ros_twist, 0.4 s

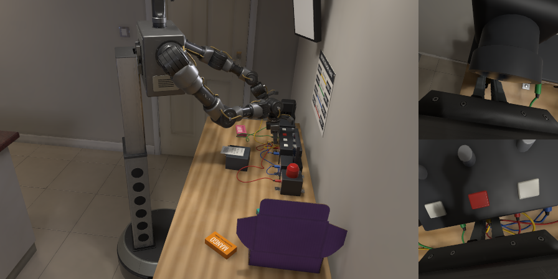R 631 -134 54, 13 -5 -99, -38 -93 0, 13. L 745 148 55, 50 -20 -84, -38 -93 0, 13. Base. Camera -151 -1635 962, 23 85 -48, 97 -25 2

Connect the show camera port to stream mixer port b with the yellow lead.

right_twist: {linear: {x: -0.005, y: 0.002, z: 0.000}, angular: {x: 0.00, y: 0.00, z: 0.00}}
right_gripper: {position: 0.000}
left_twist: {linear: {x: -0.005, y: 0.003, z: -0.001}, angular: {x: 0.00, y: 0.00, z: 0.00}}
left_gripper: {position: 0.000}
cmd_vel: {linear: {x: 0.000, y: 0.000}, angular: {z: 0.000}}
